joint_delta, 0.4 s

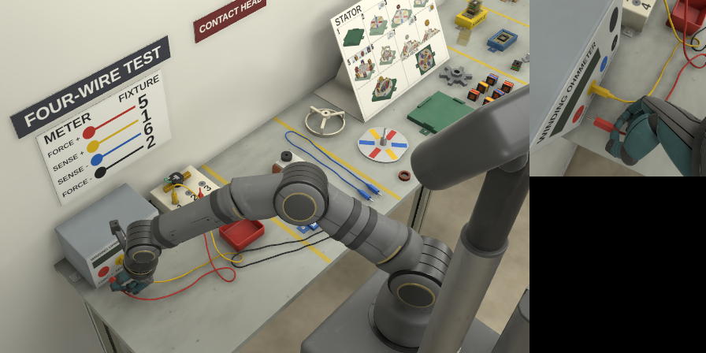R joints -24 52 21 71 -27 46 164, 536 351 33, 40 64 -65, -13 -67 -73, 0, tips 14 30 90, 16 45 92, 5 37 54. Torso joints 503. Base. Camera -186 640 1130, 49 -49 -72, -71 -70 -1

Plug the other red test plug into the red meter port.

R500502497497497492499500t500502499i500497498m500500502 B500500500
